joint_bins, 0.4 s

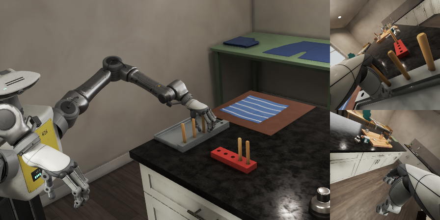R joints 73 91 -29 119 92 -95 49, 544 -383 1246, 0 0 -100, 100 0 0, 71, tips 11 7 134, 25 95 136, 6 95 135, -11 96 131. L joints 51 102 -66 108 91 -21 10, 620 538 965, 22 -7 -97, -94 25 -23, 43, tips 14 -21 134, 25 -80 135, 6 -81 135, -11 -80 132. Torso joints 654. Base. Camera 1103 -1010 1791, -36 84 -40, 93 35 -11

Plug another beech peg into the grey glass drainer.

128 128 128 129 128 128 128 175 128 128 128 128 128 128 128 128 128 128 128 128 141 141 144 142 85 91 205 67 128 125 128 128 132 128 128 132 128 128 131 128 129 128 128 128
